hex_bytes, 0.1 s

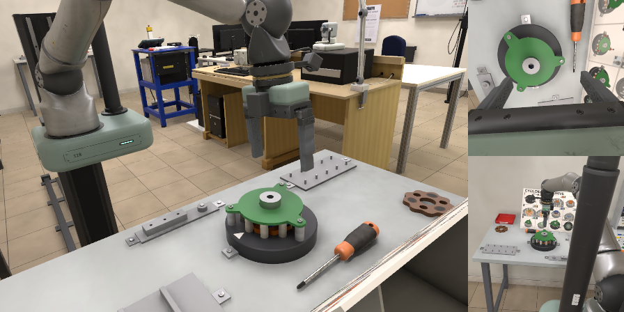R 65 219 487, 8 99 -10, 59 -13 -80, 110. Base. Camera 389, -2 40 92, 100 6 0

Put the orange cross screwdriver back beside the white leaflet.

79C7A67AB8557F37FF00F800800800
